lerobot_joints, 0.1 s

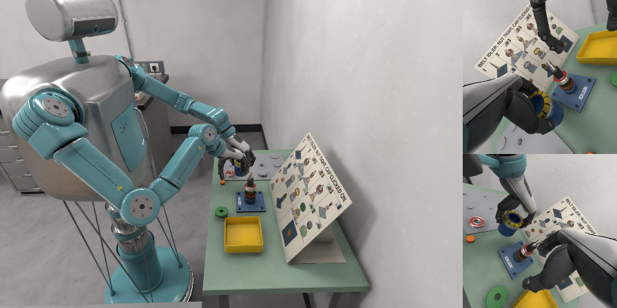R joints 41 17 -50 105 22 -83 33, 477 -41 1004, 0 0 -100, 92 39 0, 66, tips 15 6 124, 21 87 126, 4 87 125. L joints 47 29 -61 96 31 -64 35, 512 97 951, 0 0 -100, -92 39 0, 51, tips 15 -14 124, 21 -81 126, 3 -80 125. Torso joints 424. Base. Camera 482 -778 1552, -1 85 -53, 100 -1 -3
{"right_j1.pos": 41.1, "right_j2.pos": 17.4, "right_j3.pos": -49.8, "right_j4.pos": 105.3, "right_j5.pos": 22.2, "right_j6.pos": -83.5, "right_j7.pos": 32.6, "right_grip.pos": 69, "right_thumb_x.pos": 15.0, "right_thumb_y.pos": 5.9, "right_thumb_z.pos": 124.5, "right_index_x.pos": 21.3, "right_index_y.pos": 87.2, "right_index_z.pos": 125.5, "right_middle_x.pos": 3.8, "right_middle_y.pos": 87.0, "right_middle_z.pos": 125.0, "left_j1.pos": 47.3, "left_j2.pos": 29.1, "left_j3.pos": -60.9, "left_j4.pos": 95.7, "left_j5.pos": 31.5, "left_j6.pos": -64.2, "left_j7.pos": 34.9, "left_grip.pos": 54, "left_thumb_x.pos": 15.0, "left_thumb_y.pos": -14.2, "left_thumb_z.pos": 124.3, "left_index_x.pos": 21.3, "left_index_y.pos": -80.9, "left_index_z.pos": 125.6, "left_middle_x.pos": 3.4, "left_middle_y.pos": -80.3, "left_middle_z.pos": 124.8, "t1.pos": 424.2, "forward.pos": 0.0, "left.pos": 0.0, "turn_left.pos": 0.0}

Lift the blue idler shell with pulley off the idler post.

{"right_j1.pos": 44.1, "right_j2.pos": 14.9, "right_j3.pos": -49.4, "right_j4.pos": 101.3, "right_j5.pos": 23.2, "right_j6.pos": -83.6, "right_j7.pos": 31.6, "right_grip.pos": 69, "right_thumb_x.pos": 15.4, "right_thumb_y.pos": 5.5, "right_thumb_z.pos": 124.5, "right_index_x.pos": 21.2, "right_index_y.pos": 87.8, "right_index_z.pos": 125.5, "right_middle_x.pos": 3.9, "right_middle_y.pos": 87.4, "right_middle_z.pos": 125.0, "left_j1.pos": 43.9, "left_j2.pos": 29.0, "left_j3.pos": -63.1, "left_j4.pos": 90.5, "left_j5.pos": 28.6, "left_j6.pos": -56.8, "left_j7.pos": 34.8, "left_grip.pos": 38, "left_thumb_x.pos": 16.2, "left_thumb_y.pos": -33.0, "left_thumb_z.pos": 121.3, "left_index_x.pos": 20.6, "left_index_y.pos": -67.6, "left_index_z.pos": 124.1, "left_middle_x.pos": 3.8, "left_middle_y.pos": -74.3, "left_middle_z.pos": 123.8, "t1.pos": 424.0, "forward.pos": -0.1, "left.pos": 0.2, "turn_left.pos": 0.0}
